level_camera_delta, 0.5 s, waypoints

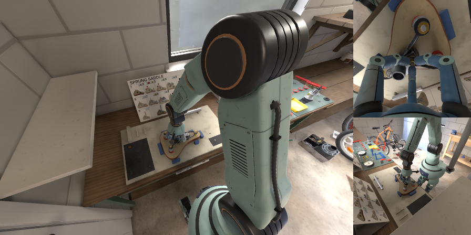R -1 615 348, 0 100 0, -72 0 70, 13, tips 0 -14 133, 13 6 133, -13 7 133. Base. Head -22 51. Camera 709, 0 77 63, 100 0 0

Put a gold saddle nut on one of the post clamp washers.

R500500500500468500487t500504500i495498498m504498500 E500500
